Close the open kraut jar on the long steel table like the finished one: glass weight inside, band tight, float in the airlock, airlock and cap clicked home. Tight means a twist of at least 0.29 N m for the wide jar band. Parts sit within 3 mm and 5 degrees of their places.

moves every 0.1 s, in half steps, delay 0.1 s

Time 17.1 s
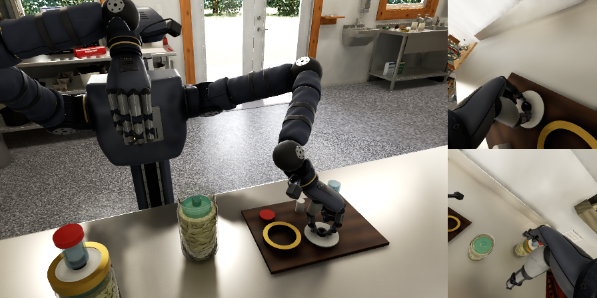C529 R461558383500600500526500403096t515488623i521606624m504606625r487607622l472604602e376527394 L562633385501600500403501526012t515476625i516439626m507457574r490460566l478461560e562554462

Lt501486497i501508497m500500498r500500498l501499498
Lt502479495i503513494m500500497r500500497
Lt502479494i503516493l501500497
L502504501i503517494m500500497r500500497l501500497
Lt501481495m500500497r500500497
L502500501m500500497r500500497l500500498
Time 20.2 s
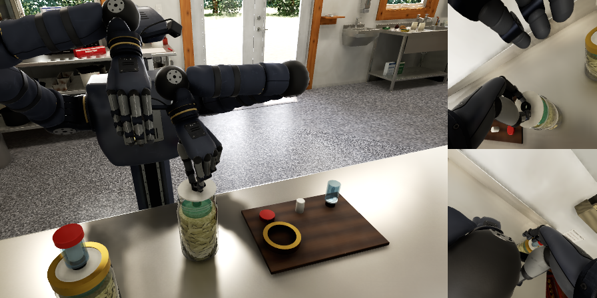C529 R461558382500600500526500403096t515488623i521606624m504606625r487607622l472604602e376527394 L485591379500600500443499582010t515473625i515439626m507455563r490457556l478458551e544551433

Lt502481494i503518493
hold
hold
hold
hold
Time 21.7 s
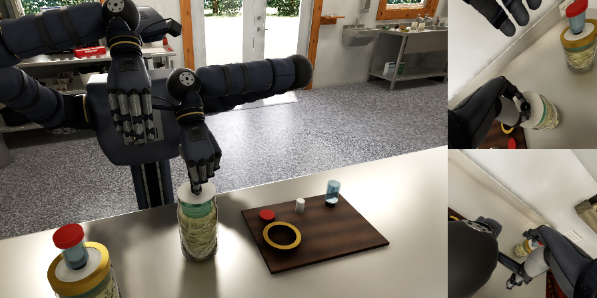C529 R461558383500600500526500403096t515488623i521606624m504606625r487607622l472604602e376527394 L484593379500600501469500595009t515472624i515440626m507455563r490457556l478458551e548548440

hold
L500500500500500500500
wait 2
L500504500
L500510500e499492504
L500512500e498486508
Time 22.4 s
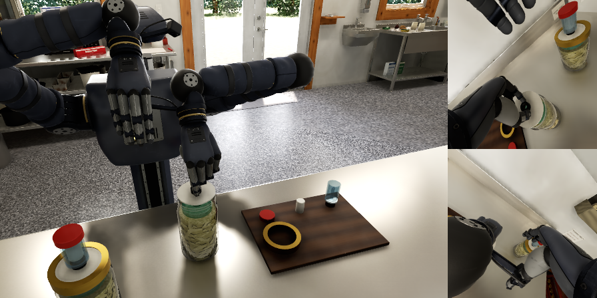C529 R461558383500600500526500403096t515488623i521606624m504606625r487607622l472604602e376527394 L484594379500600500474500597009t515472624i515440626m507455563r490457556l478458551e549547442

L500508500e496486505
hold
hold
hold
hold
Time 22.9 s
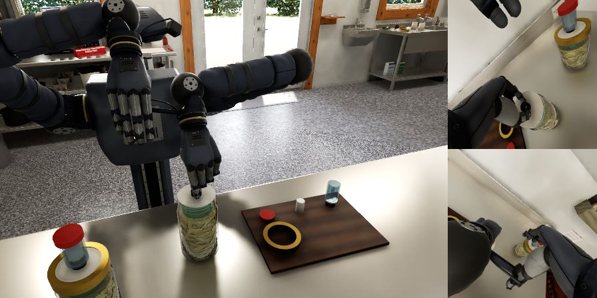C529 R461558383500600500526500403096t515488623i521606624m504606625r487607622l472604602e376527394 L484596379500600500474500597010t515473624i516440625m507455563r490457556l478458551e548545443

R485500499 Lt501490498i501509498
R470500501 Lt500501500i500501500
R453500502 Lt500501500i500498500
R445500501 Lt500503500i500497500
R454500500 Lt500503500i500496500
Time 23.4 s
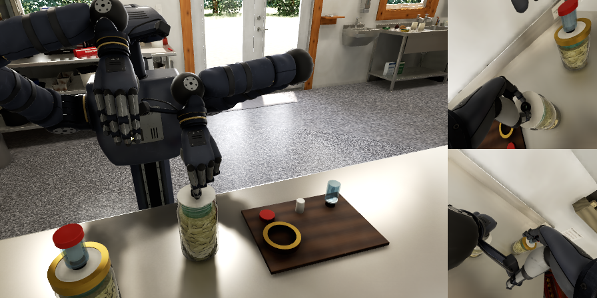C529 R453558383500600500526500403096t515488623i521606624m504606625r487607622l472604602e370528393 L484596379500600500474500597013t515475625i515439626m507455563r490457556l478458551e548545443

R470500501 Lt500499500i499500500
L500490500t500506500i499489500m500500502r500501502l500501501e494484506
L506480502500496500500t501514500i500478499m500503504r500502505l500501504e491468516
R500498500 L532480512500486500500t500522500i500472499m499501507r500501504l500501503
L560490524500478500500t500526500i500473500m499500506r500502506l501501505
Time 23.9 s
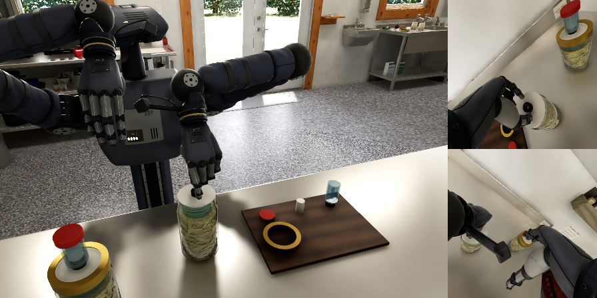C529 R448559383500600500526500403096t515488623i521606624m504606625r487607622l472604602e363529393 L485593379500600500471500596029t515484625i515423625m507457565r490458559l478459553e547541444

L577508527500472500500t500524498i500479499m499500506r500501505
L583526523500466500500i500485498m500500505l500500503
L577538515500464500500l500500502
L568544510501464498500r500500502e514508521
L563548506501464498500
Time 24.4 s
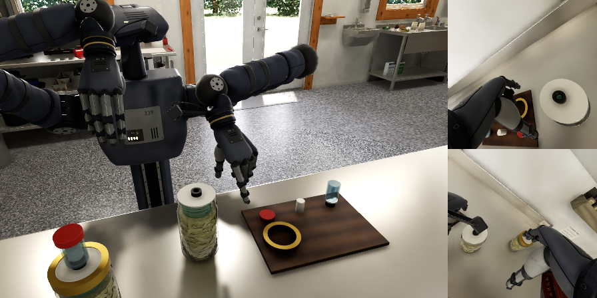C529 R448558383500600500526500403096t515488623i521606624m504606625r487607622l472604602e363529393 L506599385499600500444500583071t515512623i515394624m506457574r490459565l478460558e555544455

L561550501501464498500l501500501
L559554498500466500500e502506501
L558558496500466500500e499502496
L559560494499466497500l500501501e502514488
L559562492501466498500e501514485
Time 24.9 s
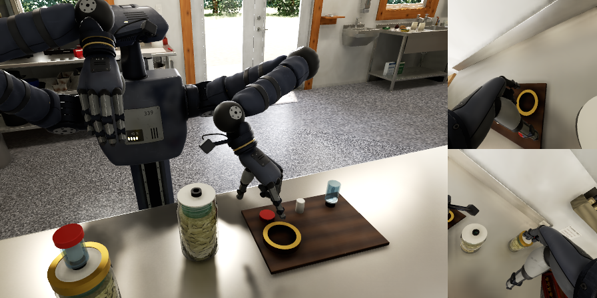C529 R448558383500600500526500403096t515488623i521606624m504606625r487607622l472604602e363529393 L522614384500600500420500560071t515512623i515394623m506457574r490459566l479460559e557546457

L555556493500472500500e497504489
L544544495498480499500
L530530499499488497500
L518518502501494498500
L508506501500498500500
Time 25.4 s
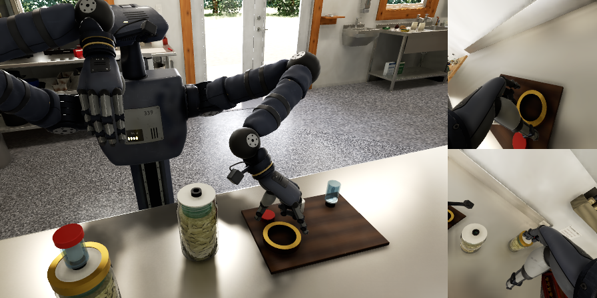C529 R448558383500600500526500403096t515488623i521606624m504606625r487607622l472604602e363529393 L534626383500600500410500543071t515512623i515394623m506457574r490460566l478461560e557549454

hold
L500500500
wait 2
Li501500500
Li502500500m500499508
Li505500501m499491529
Li507500501m499465547
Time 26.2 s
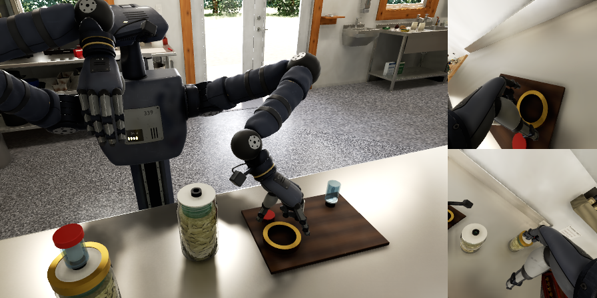C529 R448558383500600500526500403096t515488623i521606624m504606625r487607622l472604602e363529393 L535627383500600500409500542071t515512623i516394624m506457578r490460566l478461560e557550454

Li507500500m500443541
Lm501447522
Lm501470504
Lm501487500
hold
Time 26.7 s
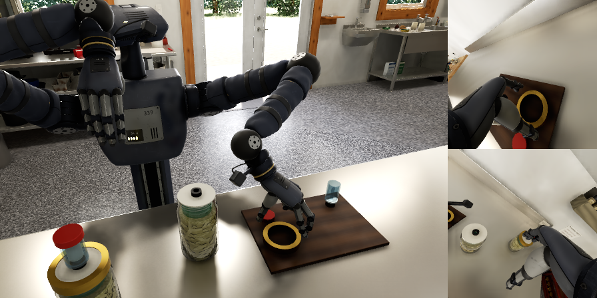C529 R448558383500600500526500403096t515488623i521606624m504606625r487607622l472604602e363529393 L535627383500600500409500542096t515512623i524398626m506398625r490460566l478461560e557550454

hold
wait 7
L501500503 B500500498
R497500501 L503500503500498500500 B499500495
R494500500500502500500 L505498504 B499500493
R490500499 L505498504500498500500 B499500491
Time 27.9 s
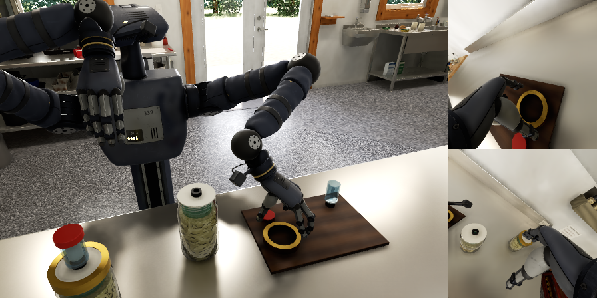C529 R447558383500600500526500403096t515488623i521606624m504606625r487607622l472604602e363529394 L535627383500600500409500542096t515512623i524398626m507394626r490460566l478461560e557550454

R492500499500502500500 L508500507500498500500 B499500489
R494500498500502500500 L512500508500496500500 B498500487
R494500498500502500500 L515500511500496500500 B498500486
R494500500 L518500514500496500500 B498500485
R494500500500502500500 L522500518500494500500 B498500483
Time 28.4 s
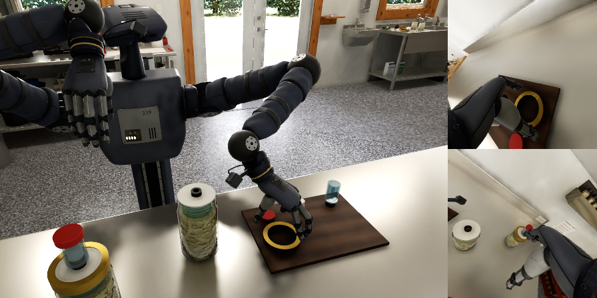C529 R441558383500600500520500402096t515488623i521606624m504606625r487607622l472604602e357529398 L533627381500600500410500544096t515512623i524398626m507394626r490460566l478461560e557550452

R494498500 L524498518500494500500 B498500481
R494498500 L525498519500494500500 B497500480
R496500501 L527500521500492500500 B497500479
R497500501500502500500 L528500524501492498500 B497500478
R497500501 L530500524501492498500 B497500477
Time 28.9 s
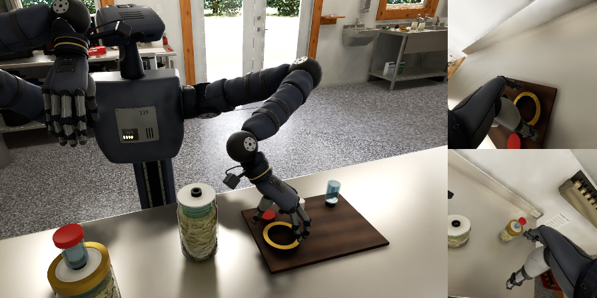C529 R431558384500600500511500401096t515488623i521606624m504606625r487607622l472604602e349530405 L532627380500600500411500545096t515512623i524398626m507394626r490460566l478461560e558552451

R496500499 L532500525500492500500 B497500477
L534500526500492500500 B497500477
L535500528500490500500 B497500477
R499500502 L535500528500490500500e521526538 B497500477
L535500528500492500500 B497500477
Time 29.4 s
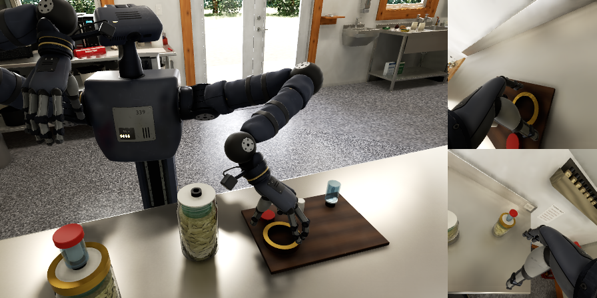C529 R420558385500600500502500400096t515488623i521606624m504606625r487607622l472604602e341530414 L531627379500600500411500546096t515512623i524398626m507394626r490460566l478461560e559556450

L535500528500492500500 B497500477
L536500526500490500500 B497500477
R500500500 L534500526502490501500 B497500478
R503500499 L533500528503492499500 B498500480
R504500499 L533500528501492498500 B498500481
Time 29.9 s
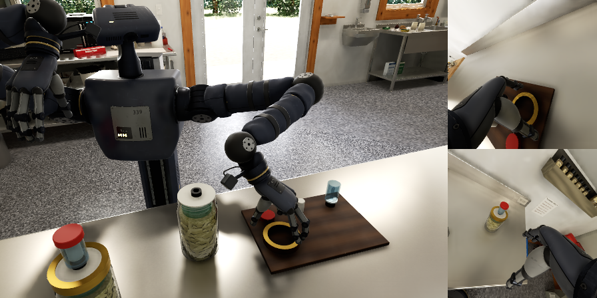C529 R411558388500600500493500400096t515488623i521606624m504606625r487607622l472604602e335530424 L531627379500600500411500546096t515512623i524398626m507394626r490460566l478461560e561563451

R504500499 L532500525500492500500 B498500482
R504500499500498500500 L530500524500492500500 B498500483
R504500501 L526500523500492500500 B498500485
R504500499 L525500521500494500500 B498500487
R504500499500498500500 L524500518500494500500 B498500489
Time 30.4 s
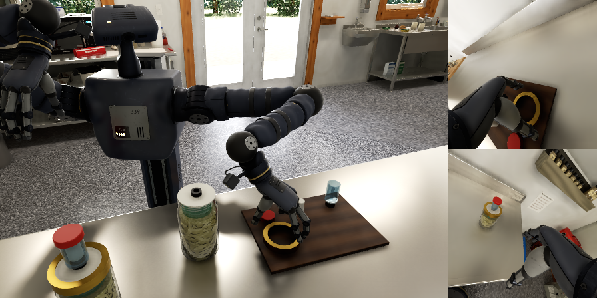C529 R406558390500600500487500401096t515488623i521606624m504606625r487607622l472604602e331530431 L532627380500600500411500545096t515512623i524398626m507394626r490460566l478461560e562573452

R507500498 L522500518500494500500 B499500491
R507500498 L518500516501496498500 B499500492
R505500497500498500500 L513500513501496498500 B499500494
R504500499 L510500509
R506498500500498500500 L510500509500498500500
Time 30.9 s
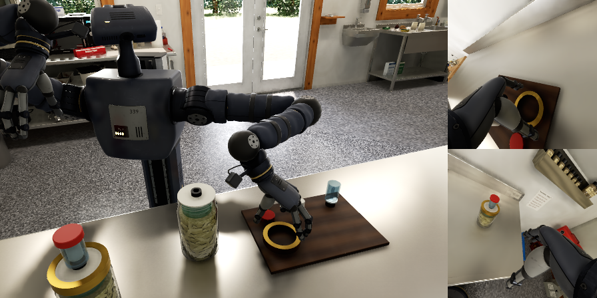C529 R403558391500600500485500401096t515488623i521606624m504606625r487607622l472604602e330530434 L533627381500600500410500544096t515512623i524398626m507394626r490460566l478461560e562581455

R507500498 L508500507500498500500
R507500498500498500500e503494503 L505500504
L503500503
hold
hold
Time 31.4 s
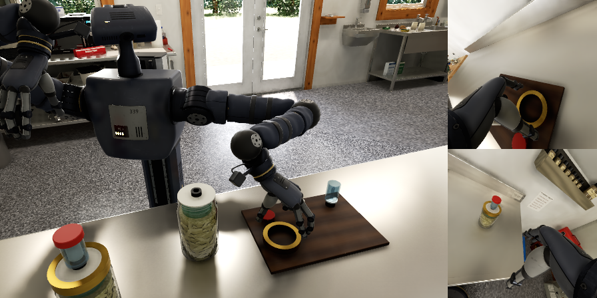C529 R405558391500600500486500401096t515488623i521606624m504606625r487607622l472604602e331529434 L535627383500600500410500543096t515512623i524398626m507394626r490460566l478461560e562585457

hold
hold
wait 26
L500510500
L498524499
L498534499
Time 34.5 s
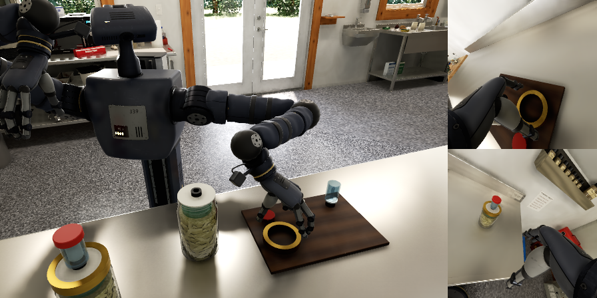C529 R405558391500600500487500401096t515488623i521606624m504606625r487607622l472604602e331529434 L535627383500600500410500543096t515512623i524398626m507394626r490460566l478461560e563585457

L500536500t500491502i500502500m500504500
L500526500t500490502i500503500m500505500
L499516502t500491501i500502500
L499508502t500499501i500495499m500504500
Lm500504500
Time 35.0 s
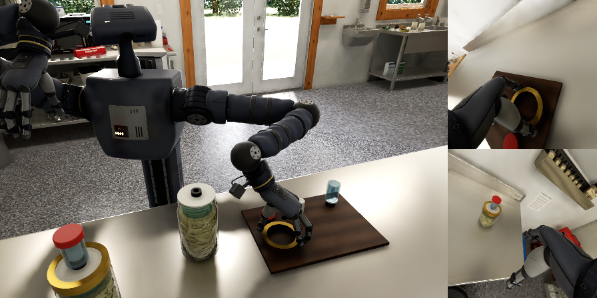C529 R405558391500600500487500401096t515488623i521606624m504606625r487607622l472604602e331529434 L535634383501600500409501542092t515507624i523401626m506398626r490460566l478461560e562585457

L500506500m500504500
Lt500499500m500505500
Lt500494501i500501500m500502500l501500499
Lt501482503i500506501m500507500r500500498l501499498
Lt501471504i500511503m500512500r500500497l501500497
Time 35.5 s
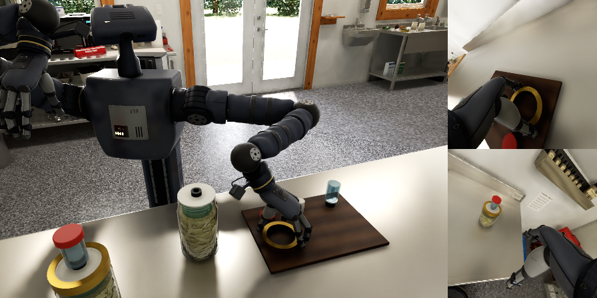C529 R405558391500600500487500401096t515488623i521606624m504606625r487607622l472604602e331529434 L535635383500600500410500543092t515508624i523399626m506402625r490460566l479461560e562585457

Lt501468503i500512503m500514500l501500497
Lt501468502i499513502m500515499r500500497l501500497
Lr500500497
L502500501l500500498
L500490500r500500497l500500498
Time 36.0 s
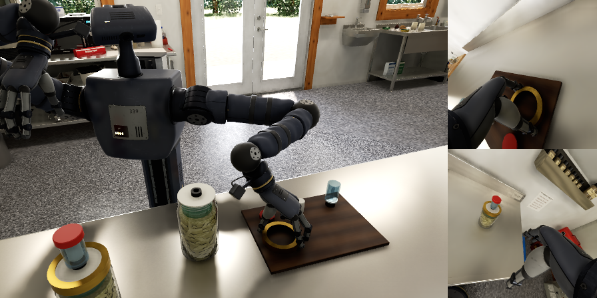C529 R405558391500600500487500401096t515488623i521606624m504606625r487607622l472604602e331529434 L535635383500600500409500543089t515506625i523400626m506403625r490460562l479461555e562585457

L498474499500498500500
L494444500500496500500r500499497l500499498
L487420502500492500500
L473408504500488500500
L461404504500488500500i499511502r500499498l500499498
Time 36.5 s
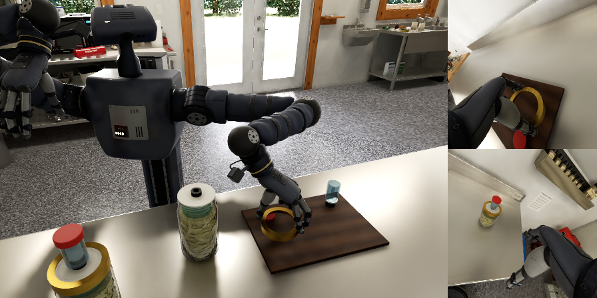C529 R405558391500600500487500401096t515488623i521606624m504606625r487607622l472604602e331529434 L533621383500600500408500538089t515506625i524401626m506403625r490459558l479460553e562582455

L450406505500486500500
L440410504502484501500
L432418501502484501500e452370461
L425424499500484500500r499498499l500499500e434356470
L417432496500484500500e415356477
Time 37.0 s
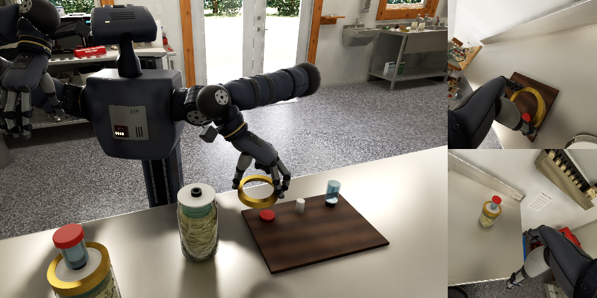C529 R405558391500600500487500401096t515488623i521606624m504606625r487607622l472604602e331529434 L517597384500600500403500525089t515506625i524401626m506403625r490458556l478459551e555554444

L410446492502486501500e401370476
L405464488502486501500e402402466
L404482484499488502500e412440454
L420502482499490502500e433474449
L437514486e448490454
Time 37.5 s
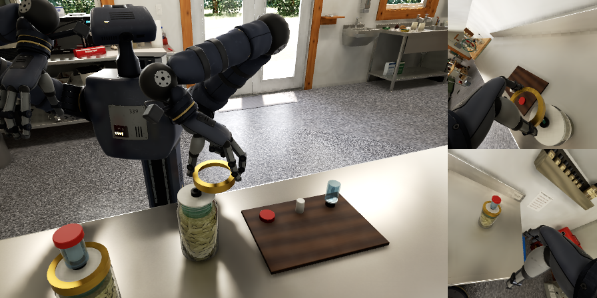C529 R405558391500600500487500401096t515488623i521606624m504606625r487607622l472604602e331529434 L494587382501600500401501512089t515506625i524401626m506403625r489457556l478458551e529523435

L459514489499496502500e464496467
L477510494
L490506499
hold
hold
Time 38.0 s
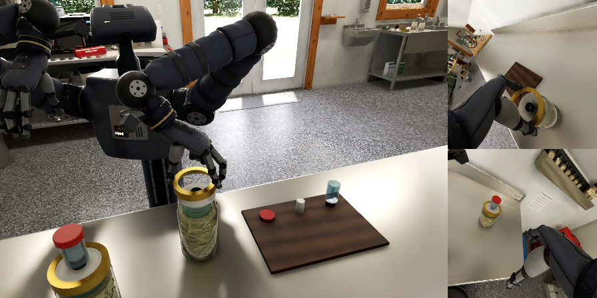C529 R405558391500600500487500401096t515488623i521606624m504606625r487607622l472604602e331529434 L484590379500600500400500509089t515506625i524401626m506403625r489457556l478458551e520522427

hold
L500498500
hold
L500496500
L500498500
hold
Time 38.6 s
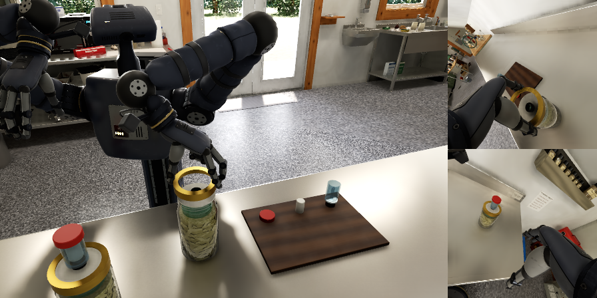C529 R405558391500600500487500401096t515488623i521606624m504606625r487607622l472604602e331529434 L484589379500600500400500509089t515506625i524401626m506403625r489457556l478458551e521522428

hold
R503504497501498496500 L499508502498500499500
R507508492501498490500 L501518503496500501500
R513516485502496482500 L501526503494500500500
R519524481504494474500 L500530500494500500500
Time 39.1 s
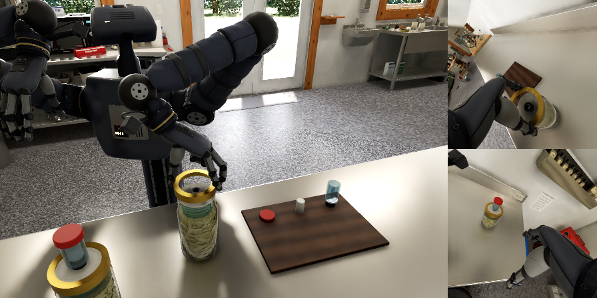C529 R406560390505600501488501401096t515488623i521606624m504606625r487607622l472604602e330530433 L484592379500600497400500509089t515506625i524401626m506403625r489457556l478458551e521522427

R524534478506492468500 L500528500494500500500
R524540478507490465500 L500524500
R524542478505492464500 L499516502498500499500
R523542480505494464500 L499510502498504499500
R525546483505494464500 L500510500499524502500t503468502i498511502m500514500
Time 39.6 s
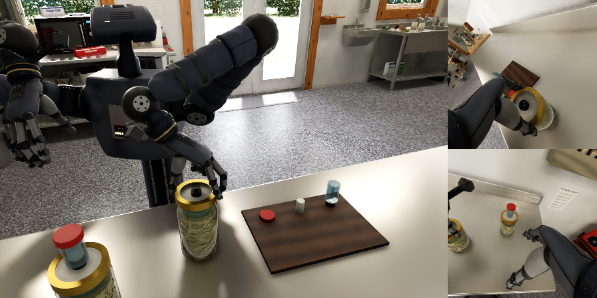C529 R414569385535593508497509400096t515488623i521606624m504606625r487607622l472604602e323543428 L484597379500600493400501509089t514506625i524401626m506403625r489457556l478458551e521523426

R525546481504494463500 L501508498501550503500e542518518
R526546483501494465500 L501508498502576501500e564532529
R528546486499496464500 L501510498502594501500e583548542
R528546486497498463500 L500510500502600501500e595568550
R530546487497500463500e483560501 L500510500502600501500
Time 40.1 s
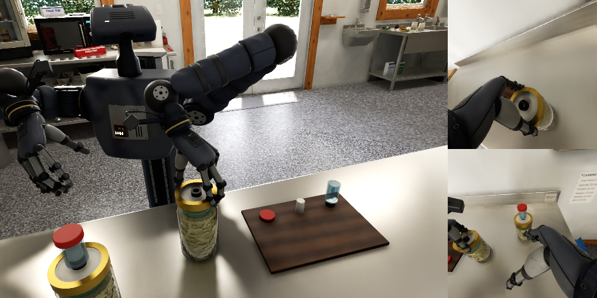C529 R422581381564576511506510401096t515488623i521606624m504606625r487607622l472604602e316561426 L484598379496600494424501566089t516506625i522401626m505403625r489457556l478458551e534529433

R531548489495500463500 L501510498502602501500t500468502m501514500
R534550492493502464500 L500510500502602501500
R535552497492504466500 L500510500502600501500
R537552502494506467500 L500510500502596501500
R540552507494510467500 L500510500502594501500t499468502i500511502
